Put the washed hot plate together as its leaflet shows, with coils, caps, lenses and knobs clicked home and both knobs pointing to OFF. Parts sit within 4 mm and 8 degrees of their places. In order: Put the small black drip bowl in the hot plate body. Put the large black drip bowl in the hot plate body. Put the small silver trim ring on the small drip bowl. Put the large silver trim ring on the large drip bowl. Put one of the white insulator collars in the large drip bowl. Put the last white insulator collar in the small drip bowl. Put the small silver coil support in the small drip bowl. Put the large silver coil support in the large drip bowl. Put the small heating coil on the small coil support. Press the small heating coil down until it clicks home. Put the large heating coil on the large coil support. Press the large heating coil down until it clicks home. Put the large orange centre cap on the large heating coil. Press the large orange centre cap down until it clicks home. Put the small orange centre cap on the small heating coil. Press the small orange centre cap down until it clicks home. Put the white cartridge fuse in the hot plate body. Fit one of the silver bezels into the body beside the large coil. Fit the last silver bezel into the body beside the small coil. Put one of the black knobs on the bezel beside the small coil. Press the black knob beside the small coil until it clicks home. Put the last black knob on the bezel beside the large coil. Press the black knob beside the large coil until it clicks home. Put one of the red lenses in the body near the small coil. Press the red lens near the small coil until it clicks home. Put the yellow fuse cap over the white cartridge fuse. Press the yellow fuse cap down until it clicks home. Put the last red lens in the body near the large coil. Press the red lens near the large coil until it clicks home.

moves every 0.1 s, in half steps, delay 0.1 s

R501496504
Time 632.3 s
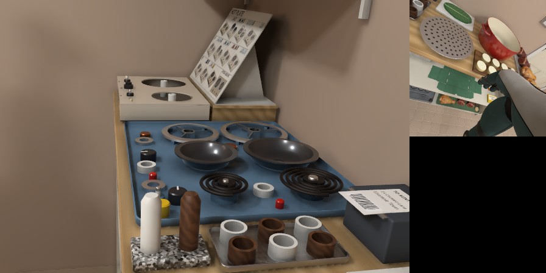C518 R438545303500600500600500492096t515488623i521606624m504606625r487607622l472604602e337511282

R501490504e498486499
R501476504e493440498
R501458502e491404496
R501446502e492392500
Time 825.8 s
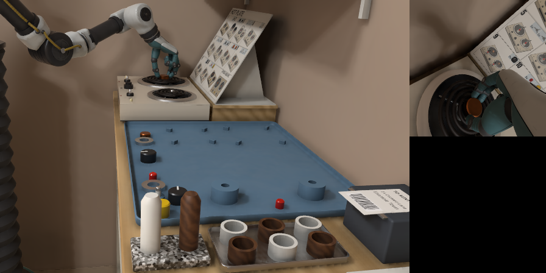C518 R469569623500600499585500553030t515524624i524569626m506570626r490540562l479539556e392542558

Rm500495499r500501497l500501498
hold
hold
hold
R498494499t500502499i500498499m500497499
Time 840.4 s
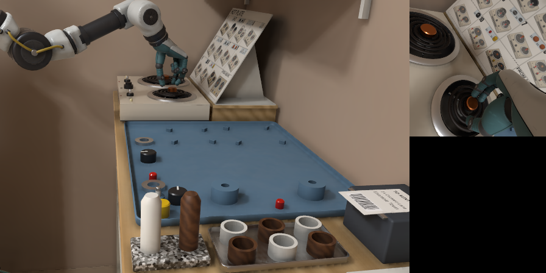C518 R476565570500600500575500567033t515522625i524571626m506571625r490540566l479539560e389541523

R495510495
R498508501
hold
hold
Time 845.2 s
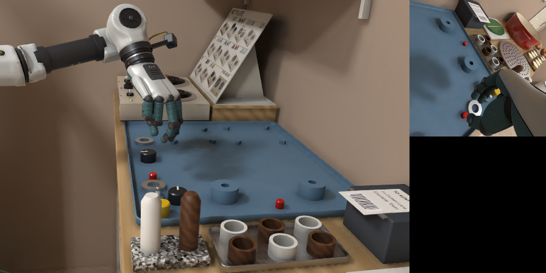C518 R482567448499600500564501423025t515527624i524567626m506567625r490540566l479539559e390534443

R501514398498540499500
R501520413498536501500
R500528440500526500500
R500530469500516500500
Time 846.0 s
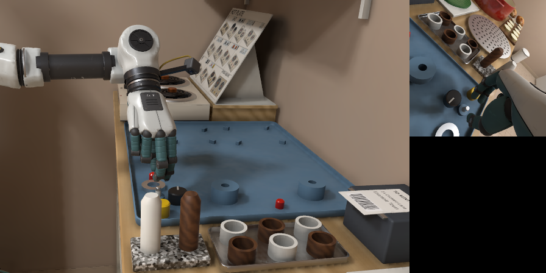C518 R483575426499600500538500407025t515527624i524567626m506567625r490540566l479539559e392532443

R499498502
R499508502499502498500
R498518501
R498524501
R498522501t500505500i500494500m500495500
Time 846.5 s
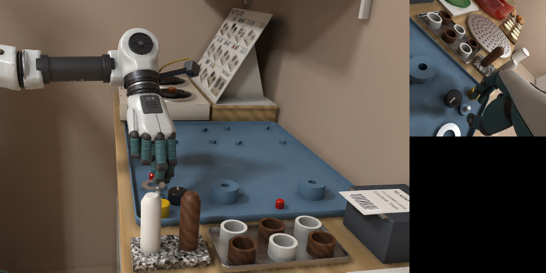C518 R483578426500600500537500407025t515527624i524567626m506567625r490540566l479539559e392534445

R496518501
R498514501498500499500t500505500i500494500m500495500
R499510502t500505500i500494500m500495500
R497506503t500504500i500495500m500495500
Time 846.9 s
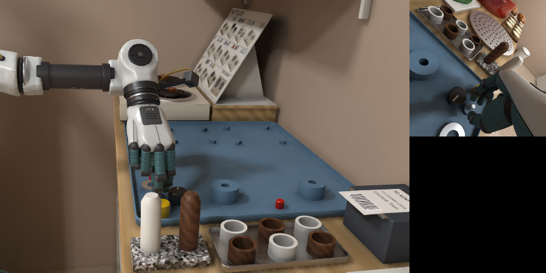C518 R483582426500600499537499407014t515532624i524561626m506562625r490540566l479539559e392535447

Rt500504500m500495500
Rt500502499i500497499m500499499
Rt501507498i499496499m500497499r500500498l500500498
Rt500504500i500494500m500496500r499500500l500500501
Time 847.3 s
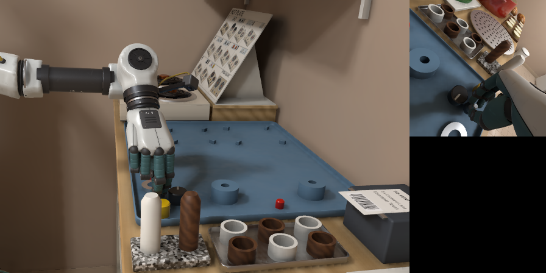C518 R483583426500600499537499407005t515536624i524556625m506557625r490540566l479539559e391535447

Rt500498501i501500500r500500501l500500501
Rt500500499i500499499m500501500r500500501l500500501
Rt501506497i499499498m500500498r500501498l500500498
Rt500505498i499499499m500501499r500500497l501500497
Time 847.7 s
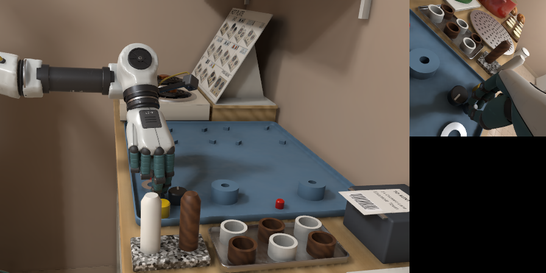C518 R483583426500600499537499407004t515536624i524554625m506556625r490540566l478539560e391535447

Ri499498499m500499499r500500497
Rr500500497l501501497
hold
Rr500501498
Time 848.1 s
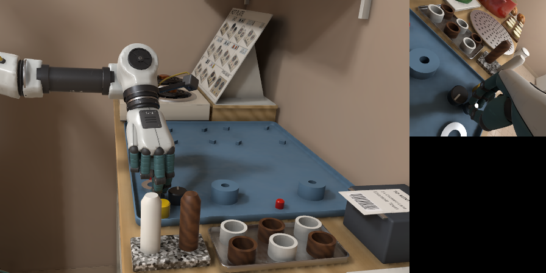C518 R483583426500600499537499407003t515538623i523555625m506556624r490540562l479540556e391535447

R498494501m500498500r500501498l500501499
R498480501
R499466504500498500500t500504500r500501498l500500499
R497456519500492500500t500504499l500500499
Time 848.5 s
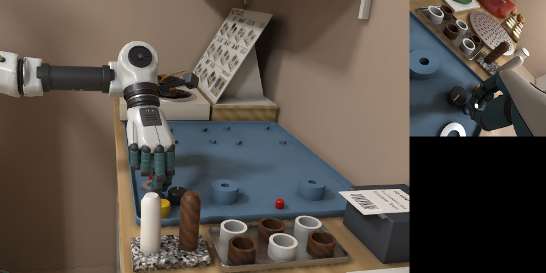C518 R483580426500600499537499407003t515538624i523555625m506556625r490541560l479541554e392534445

R494456539500484500500
R491462565500476500500m500498499
R491474586500468500500
R490484598500464500500
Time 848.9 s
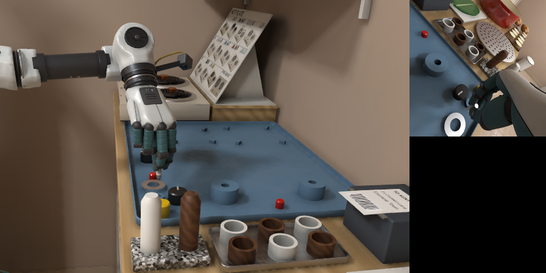C518 R482573437500600499551499414002t515538624i523555625m506556625r490542559l478541554e389535443

R491490602499462498500
R491494602499462498500
R492496600500462500500t500503499i500498500
R492496600500462500500
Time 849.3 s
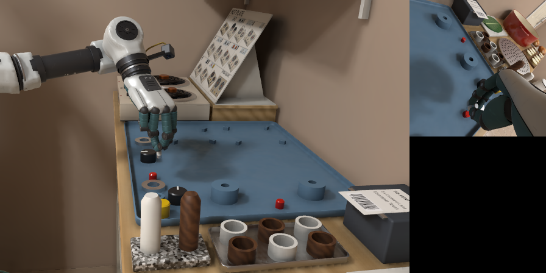C518 R480572457501600498572498430002t515538624i523555625m506556625r490542559l479541554e386541449

R492496600499462498500
R490496600501462498500r500500501
R490496598501462498500
R491496594500464500500
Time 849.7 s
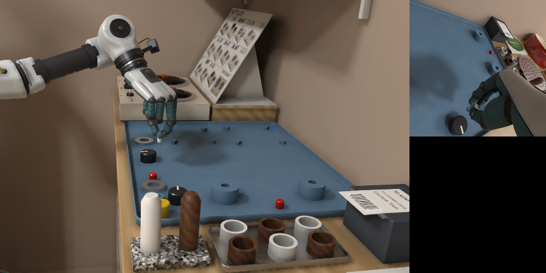C518 R478572477503600499587497452002t515538624i524554625m506556625r490542559l479541554e384549459

R493496587499468498500
R493496572502476499500
R494496552502486499500
R497496526500494500500
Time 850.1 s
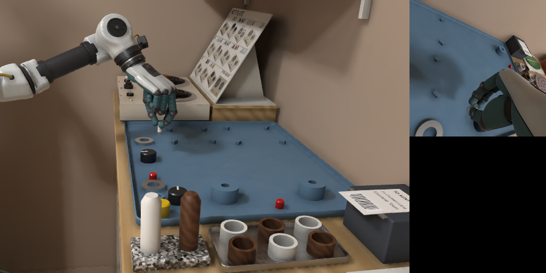C518 R477572492503600500594497467002t515538624i524554625m506556625r490542560l479541554e383553470

R496498509
hold
hold
B498503505
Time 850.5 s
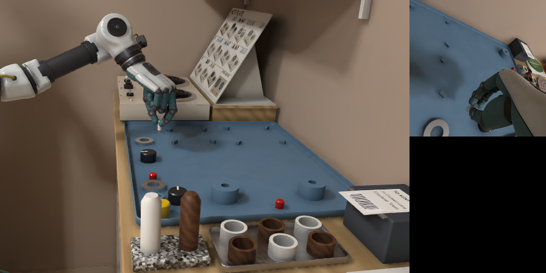C518 R477572493503600499595497468002t515538624i524554625m506556625r490542560l479541554e383553471

B491511518
B482521534
R489490505 B476528546
B474529549
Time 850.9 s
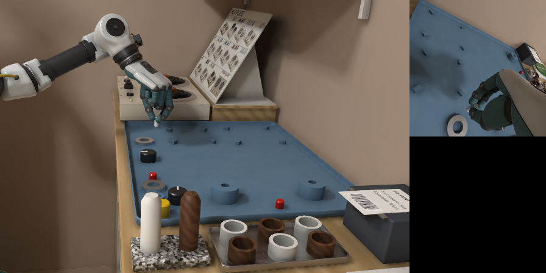C518 R467572515503600500598497479002t515538624i524554625m506556625r490542560l479541554e377553480

B477526543
B485518529
hold
hold
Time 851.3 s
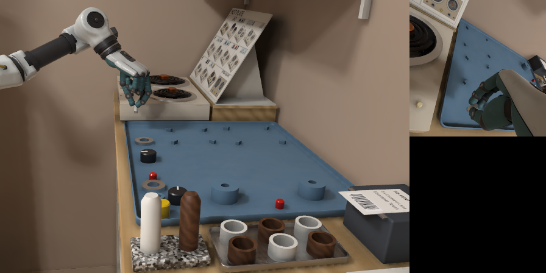C518 R457571528504600500599496486002t515538624i524554625m506556625r490542560l479541554e371553489

hold
hold
hold
hold
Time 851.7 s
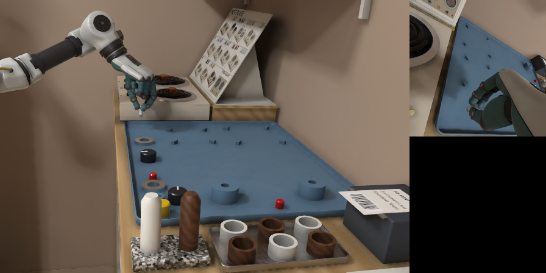C518 R461573527503600500599497486002t515538624i524554625m506556625r490542560l479541554e371553489

hold
hold
hold
hold
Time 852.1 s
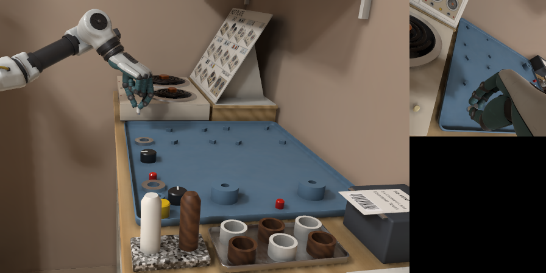C518 R460572528503600500599497486002t515538624i524554625m506556625r490542560l479541554e371553489

hold
R497478503500496500500
R494458510500490500500
R487450537499480498500
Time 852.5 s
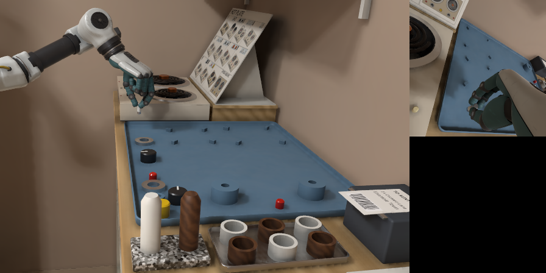C518 R460569528503600500599497488002t515538624i524554625m506556625r490542560l479541554e372552489

R477456569501470498500
R472468593502464499500
R469472606501460498500
R468478610499460498500
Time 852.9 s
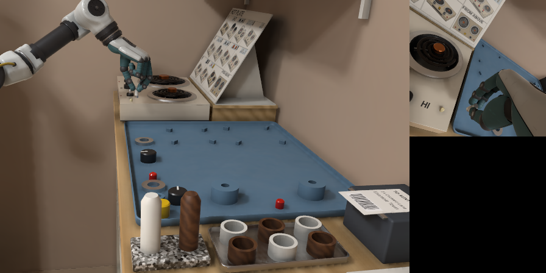C518 R455562545504600502599496512002t515538624i524554625m506556625r490542560l479541554e371554501

R468480610499460498500
R470482608502460499500
R469480606502460499500
R470480608502460499500
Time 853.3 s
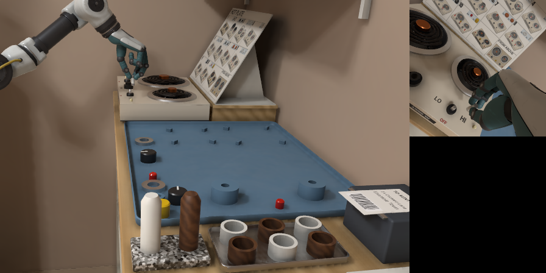C518 R449559566504600503592495539002t515538624i524554625m506556625r490542560l479541554e367553519

R468482609504460499500
R470490602504462499500
R472500593502466499500
R479514566501476498500
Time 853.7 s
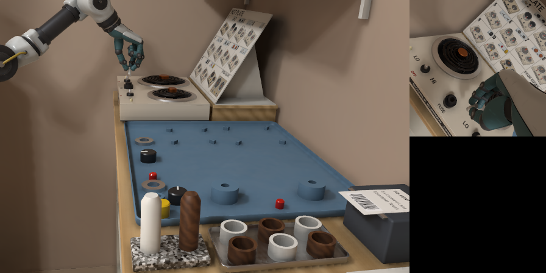C518 R443558587503600505579494561002t515538624i524554625m506556625r490542560l479541554e364549533

R487524537502486499500
R493518512502494499500
hold
hold
